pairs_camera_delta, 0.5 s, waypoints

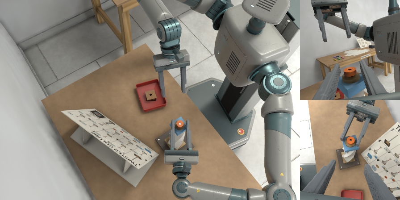R 93 -34 1111, 11 79 60, -98 20 -8, 70. L 124 95 1139, 2 -91 42, 100 2 -1, 48. Base. Camera 1369, 0 -42 -91

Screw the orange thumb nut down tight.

R: position x=+0 y=-1 z=+0 rotation rx=+0.1 ry=+0.0 rz=+0.0 grip=+29 | L: position x=+0 y=+1 z=-1 rotation rx=+0.0 ry=+0.3 rz=+0.5 grip=+51 | base forward=+0 left=+0 turn_left=+0.0
